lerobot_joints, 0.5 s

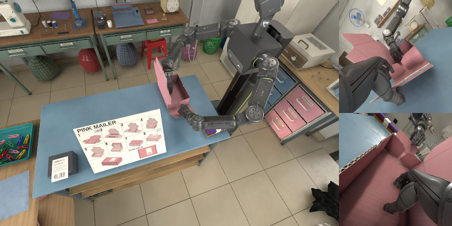R joints 73 26 -92 69 107 -48 -52, 573 -45 835, 3 0 -100, 14 99 0, 52, tips 14 6 105, 18 72 105, 4 70 105, -11 72 102, -23 74 92. L joints 59 49 -69 69 135 -60 -86, 559 203 880, 7 -40 -91, -16 90 -41, 25, tips 13 -13 91, 13 -65 91, 5 -37 62, -8 -34 55, -18 -32 50. Torso joints 708. Base. Camera 870 713 1777, -21 -50 -84, -95 30 6
{"right_j1.pos": 73.5, "right_j2.pos": 26.3, "right_j3.pos": -91.9, "right_j4.pos": 69.2, "right_j5.pos": 106.9, "right_j6.pos": -47.9, "right_j7.pos": -51.6, "right_grip.pos": 65, "right_thumb_x.pos": 13.7, "right_thumb_y.pos": 5.8, "right_thumb_z.pos": 104.5, "right_index_x.pos": 17.6, "right_index_y.pos": 71.5, "right_index_z.pos": 105.1, "right_middle_x.pos": 3.5, "right_middle_y.pos": 70.2, "right_middle_z.pos": 105.1, "right_ring_x.pos": -10.5, "right_ring_y.pos": 72.4, "right_ring_z.pos": 101.9, "right_little_x.pos": -22.9, "right_little_y.pos": 74.5, "right_little_z.pos": 91.9, "left_j1.pos": 58.6, "left_j2.pos": 49.2, "left_j3.pos": -69.1, "left_j4.pos": 69.4, "left_j5.pos": 135.1, "left_j6.pos": -60.3, "left_j7.pos": -85.5, "left_grip.pos": 31, "left_thumb_x.pos": 13.2, "left_thumb_y.pos": -13.1, "left_thumb_z.pos": 90.8, "left_index_x.pos": 13.3, "left_index_y.pos": -65.3, "left_index_z.pos": 91.5, "left_middle_x.pos": 5.1, "left_middle_y.pos": -36.7, "left_middle_z.pos": 62.2, "left_ring_x.pos": -8.2, "left_ring_y.pos": -33.6, "left_ring_z.pos": 55.5, "left_little_x.pos": -17.9, "left_little_y.pos": -32.3, "left_little_z.pos": 49.8, "t1.pos": 707.6, "forward.pos": 0.0, "left.pos": 0.0, "turn_left.pos": 0.0}

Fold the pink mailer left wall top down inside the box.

{"right_j1.pos": 72.3, "right_j2.pos": 25.1, "right_j3.pos": -92.6, "right_j4.pos": 67.2, "right_j5.pos": 106.4, "right_j6.pos": -47.6, "right_j7.pos": -52.6, "right_grip.pos": 74, "right_thumb_x.pos": 11.6, "right_thumb_y.pos": 6.0, "right_thumb_z.pos": 105.1, "right_index_x.pos": 18.6, "right_index_y.pos": 85.5, "right_index_z.pos": 104.8, "right_middle_x.pos": 3.5, "right_middle_y.pos": 70.1, "right_middle_z.pos": 105.9, "right_ring_x.pos": -10.5, "right_ring_y.pos": 72.5, "right_ring_z.pos": 102.3, "right_little_x.pos": -22.9, "right_little_y.pos": 74.7, "right_little_z.pos": 91.8, "left_j1.pos": 67.0, "left_j2.pos": 48.2, "left_j3.pos": -73.3, "left_j4.pos": 77.5, "left_j5.pos": 126.8, "left_j6.pos": -57.2, "left_j7.pos": -69.9, "left_grip.pos": 31, "left_thumb_x.pos": 13.6, "left_thumb_y.pos": -13.1, "left_thumb_z.pos": 90.8, "left_index_x.pos": 13.3, "left_index_y.pos": -65.3, "left_index_z.pos": 92.0, "left_middle_x.pos": 5.1, "left_middle_y.pos": -36.7, "left_middle_z.pos": 62.7, "left_ring_x.pos": -8.3, "left_ring_y.pos": -34.0, "left_ring_z.pos": 55.7, "left_little_x.pos": -17.5, "left_little_y.pos": -32.3, "left_little_z.pos": 50.6, "t1.pos": 706.3, "forward.pos": 0.0, "left.pos": 0.0, "turn_left.pos": 0.0}
